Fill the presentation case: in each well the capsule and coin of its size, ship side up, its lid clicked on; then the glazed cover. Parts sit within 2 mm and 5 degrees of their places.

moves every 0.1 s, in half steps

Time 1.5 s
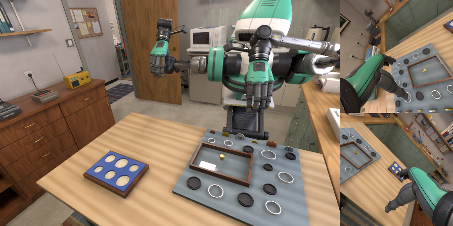C529 R488555453500600500470500405096t515488623i521606624m504606625r487607622l472604602e490569535 L562569385500600500530500595096t515512623i521394624m504394625r487393622l472396602e651540399

R499502504 L499500504
B499498503
B496494512
L497502503 B493489525
B490483537
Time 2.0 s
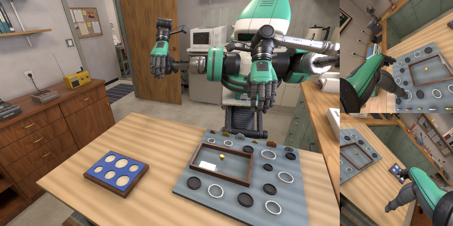C529 R489555449500600500475500403096t515488623i521606624m504606625r487607622l472604602e487569533 L566569385500600501525499597096t515512623i521394624m504394625r487393622l472396602e653540402

B487477547
R494504505 B484472557
B482468566
B481465572
B480463576
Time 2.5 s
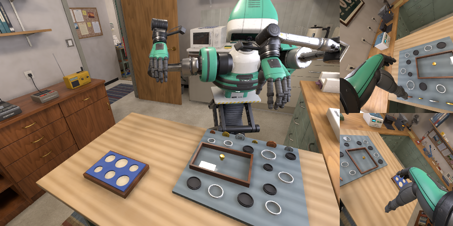C529 R489555435500600500498500400096t515488623i521606624m504606625r487607622l472604602e470569517 L580569391500600500502500600096t515512623i521394624m504394625r487393622l472396602e660540426

B480462578
B480461578
B480463576
B479463572
B482467565
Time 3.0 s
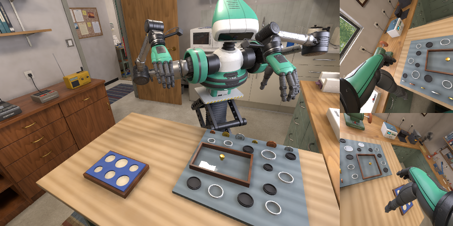C529 R492555421501600500523500403096t515488623i521606624m504606625r487607622l472604602e453569490 L591568400500600500477500597096t515512623i521394624m504394625r487393622l472396602e663541457

B485473557
B488479547
B490483536
L498500501 B493489524
B497495512
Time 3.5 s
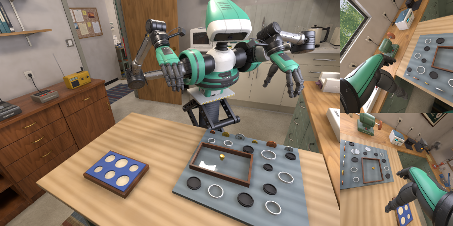C529 R498555411501600500539500408096t515488623i521606624m504606625r487607622l472604602e448568474 L599569407500600500462500592096t515512623i521394624m504394625r487393622l472396602e661541475

hold
hold
hold
R498502501
hold
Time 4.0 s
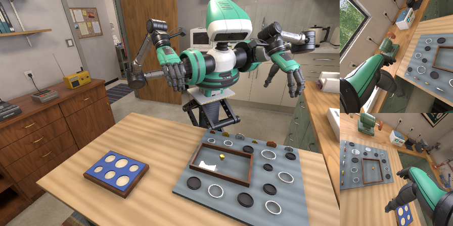C529 R499555411501600500539500408096t515488623i521606624m504606625r487607622l472604602e448568473 L600569407500600500461500592096t515512623i521394624m504394625r487393622l472396602e661541476

hold
hold
hold
hold
R501504498
R502506494501500498500
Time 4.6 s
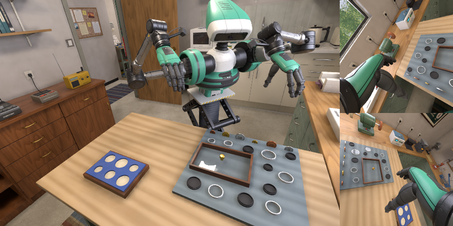C529 R499555410501600500539500408096t515488623i521606624m504606625r487607622l472604602e448568473 L599569407500600500461500592096t515512623i521394624m504394625r487393622l472396602e661541476

R505508491501500496500
R506508487501498496500e501506490
R506510485501498496500e505508485 Le499502496
R510514482502498494500e506508487
R511514478500498494500e504508487 Le501498498
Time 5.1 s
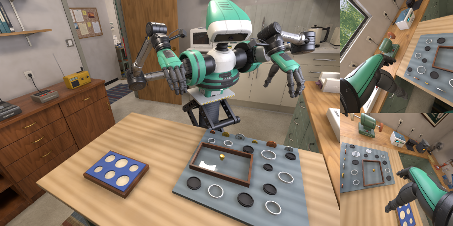C529 R501557407505600502540500408096t515488623i521606624m504606625r487607622l472604602e449570471 L600569407500600500461500592096t515512623i521394624m504394625r487393622l472396602e661542475

R513518477500498494500
R514518473502498492500
R517520470502498492500e508510479 Le501498498
R520524468502498492500e512514472
R522524467500498494500e508512479
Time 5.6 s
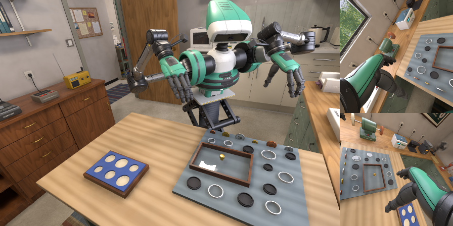C529 R505562399511599504542499409096t515488623i521606624m504606625r487607622l472604602e450573466 L600569407500600500461499592096t515512623i521394624m504394625r487393622l472396602e661542475

R525526466502496494500e508506479
R525530466502496494500e508506479
R525526464502498494500e508504479
R528530462501498496500e508504479
R528530462499498496500e511502476
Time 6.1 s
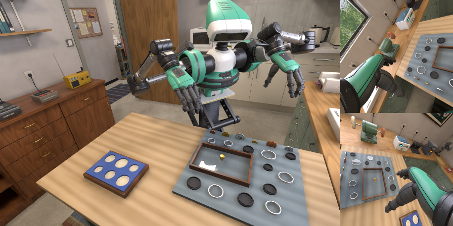C529 R512569389516599506544498410096t515488623i521606624m504606625r487607622l472604602e452574461 L600569407500600500461500592096t515512623i521394624m504394625r487393622l472396602e661541475

R525530464e511500478
R525532464e511498478
R523534463500500500500e511496478
R521536464e510494480
R518536466499500502500e510496482
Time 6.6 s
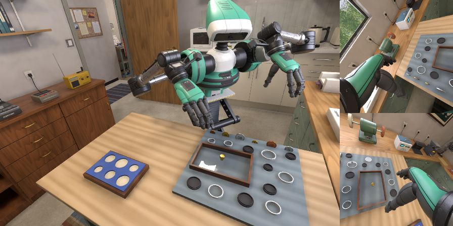C529 R519577379516598506545498411096t515488623i521606624m504606625r487607622l472604602e455573455 L600569407500600500461500592096t515512623i521394624m504394625r487393622l472396602e661541475

R516538467499502504500e506496487
R512536468497502503500e505494489
R507538469497502503500e505494489
R503536470496504505500e505490489
R500536471498504506500e505492491
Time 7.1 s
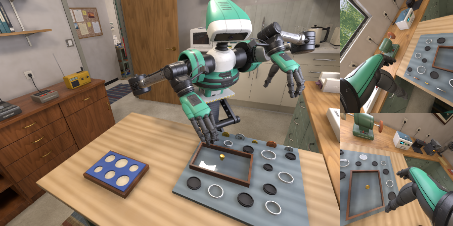C529 R521586370512599505543499410096t515488623i521606624m504606625r487607622l472604602e456571452 L600569407500600500461499592096t515512623i521394624m504394625r487393622l472396602e661541475

R496534472498504506500e505490491
R491534474496504505500e504490493
R488536476496504505500e501490498
R486532477496504505500e501488498
R485530481498504506500e501490496
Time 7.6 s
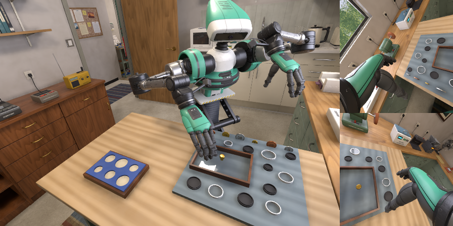C529 R519594363507600503540499408096t515488623i521606624m504606625r487607622l472604602e457568451 L599569407500600500461500592096t515512623i521394624m504394625r487393622l472396602e661541476

R482528482498504506500e501494498
R482526484496504505500e497494503
R481524486496504505500e498492501
R483522489499504504500e500496500
R484518491499504504500e500498500
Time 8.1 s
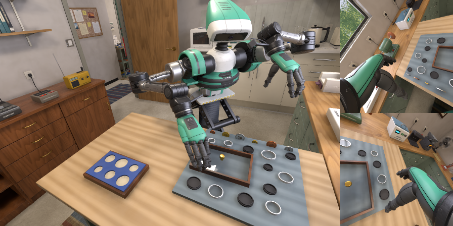C529 R514601359503600501536500407096t515488623i521606624m504606625r487607622l472604602e457567451 L600569407500600500461500592096t515512623i521394624m504394625r487393622l472396602e661541475

R488518492499502504500e498496501
R489516495499502504500
R491510495
R492510498
hold
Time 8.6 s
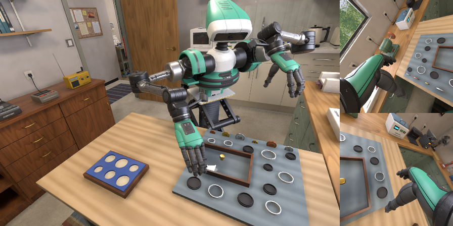C529 R511604357500600500535500406096t515488623i521606624m504606625r487607622l472604602e457567451 L600569407500600500461500592096t515512623i521394624m504394625r487393622l472396602e661541475

hold
R500502500
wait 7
Rm500499500
Ri498500500m500485500r500492501l500499501
Ri496500500m500453485r500462496l502480507
Ri495500500m501445465r502438471l505448498
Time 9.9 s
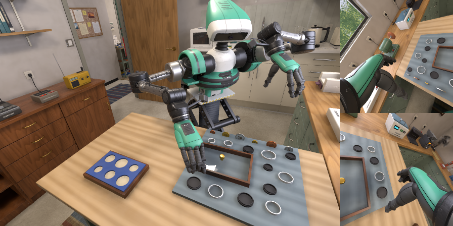C529 R510604357500600500535500406085t515488623i518605624m504571618r487579621l473591608e457567451 L600569407500600500461500592096t515512623i521394624m504394625r487393622l472396602e661541475

Rm502460454r502448450l507438471
Ri498500500m502484466r503476452l505461452
Rl502488464
Rm501499495l500501484
Rr500500498
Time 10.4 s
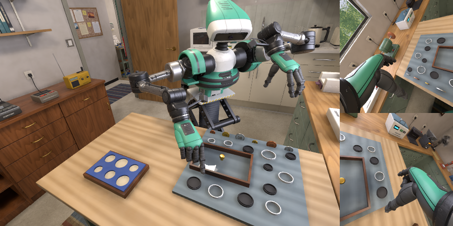C529 R510604357500600500535500406072t515488623i515605624m506544575r490540567l479539562e457567451 L600569407500600500461500592096t515512623i521394624m504394625r487393622l472396602e661541475

R499508502t500505501i500495501m500500499l500500497 L509492505
R501516502t500511502i500489502 L524476511
R501524502t500512501i500488501 L539460518
R500530500t500511499i500487495 L549448523
R500536500t500510494i500489490 L553444524
